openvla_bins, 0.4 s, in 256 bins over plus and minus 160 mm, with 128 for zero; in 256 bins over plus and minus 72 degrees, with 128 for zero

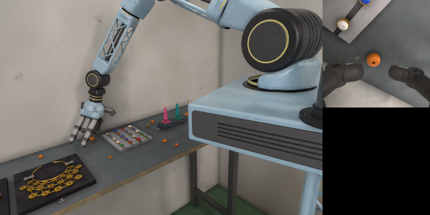R -338 132 1038, -21 93 29, -20 25 -95, 35, tips 0 -30 157, 30 124 157, 0 28 160, -30 122 159. Base. Camera 457, -7 -95 -31

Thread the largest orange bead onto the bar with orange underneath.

128 135 131 128 128 128 46 128 132 129 128 128 128 128 125 128 128 128 128 128 128 128
